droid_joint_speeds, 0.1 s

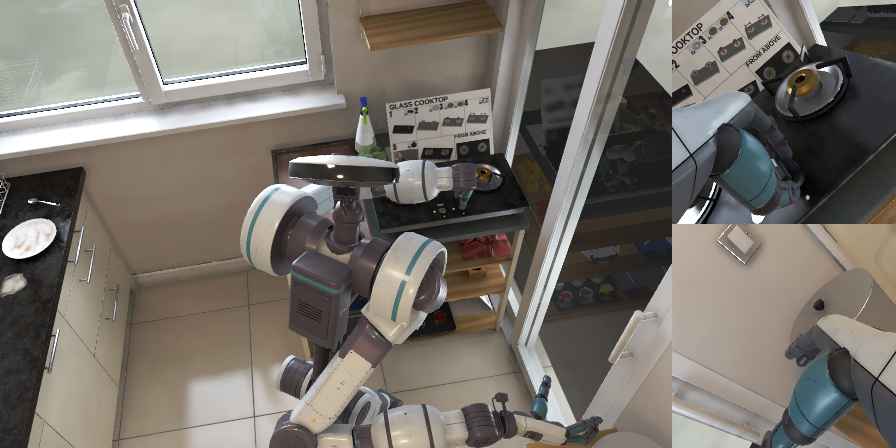R joints -40 -21 67 143 46 -17 89, 83 -616 249, 95 -27 -17, -29 -95 -12, 119, tips 21 -14 152, 30 130 154, 6 130 155. L joints 74 14 -68 93 19 -102 86, 740 -71 112, 0 0 -100, -91 -43 0, 30, tips 21 -32 153, 30 -83 155, 6 -82 154. Torso joints 513. Base. Camera -701 -526 1660, 54 39 -74, 51 -86 -8

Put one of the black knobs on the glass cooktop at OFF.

[0.01, 0.00, 0.00, 0.00, 0.00, -0.01, 0.00, 0.00, 0.000, 0.000, 0.000, 0.000, 0.000, 0.000, 0.000, 0.000, 0.000, -0.04, -0.01, -0.02, -0.05, -0.04, 0.06, 0.01, 0.87, 0.000, 0.000, 0.000, 0.000, 0.000, 0.000, 0.000, 0.000, 0.000, 0.000, 0.000, 0.000, 0.00]
